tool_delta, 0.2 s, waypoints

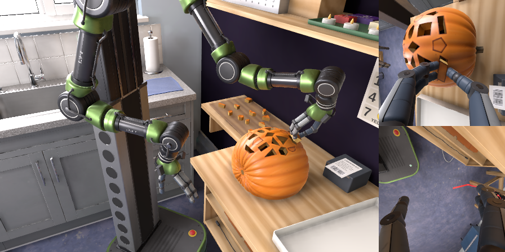R -50 712 725, 25 95 -19, 78 -31 -54, 126, tips 0 -75 146, 12 74 147, -12 74 147. L 391 563 870, -45 88 14, 87 41 27, 12, tips 0 16 145, 12 -13 147, -12 -14 146. Base. Camera 778, 0 52 86, 100 1 0

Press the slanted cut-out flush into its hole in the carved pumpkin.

R500500500i500500500m500500500 L500501506499499499488t500492497i500508497m500507497 B500500500
